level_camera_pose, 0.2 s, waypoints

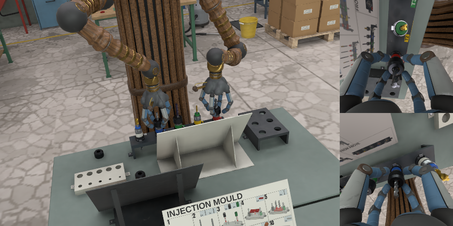R -147 901 1375, 0 100 0, -62 0 79, 58, tips 0 -39 178, 39 0 179, 0 39 179, -39 0 179. L 145 900 1446, -1 100 0, -91 -1 41, 57, tips 0 39 179, 39 0 179, 0 -38 179, -38 0 178. Base. Camera 1884, -5 53 85, 100 10 0
R463725594500600500438500579058t500500500i500500500m500500500r500500500 L536725611499600500409499541057t500500500i500500500m500500500r500500500 B500500500

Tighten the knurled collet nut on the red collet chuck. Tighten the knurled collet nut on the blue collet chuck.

R463725594500600501411500545058t500501500r501500499 L536725612500600501400500499057r501500500
